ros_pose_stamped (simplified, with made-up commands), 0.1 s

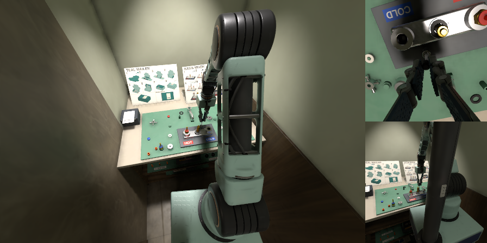R 522 -40 128, 0 0 -100, -12 99 0, 13. Base. Camera -2 129 712, 66 -5 -75, -8 -100 0
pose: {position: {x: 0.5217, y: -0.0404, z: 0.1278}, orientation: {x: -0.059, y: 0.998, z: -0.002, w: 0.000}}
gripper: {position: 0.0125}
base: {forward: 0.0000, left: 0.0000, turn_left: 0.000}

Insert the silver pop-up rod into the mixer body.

pose: {position: {x: 0.5217, y: -0.0404, z: 0.1217}, orientation: {x: -0.059, y: 0.998, z: -0.002, w: 0.001}}
gripper: {position: 0.0000}
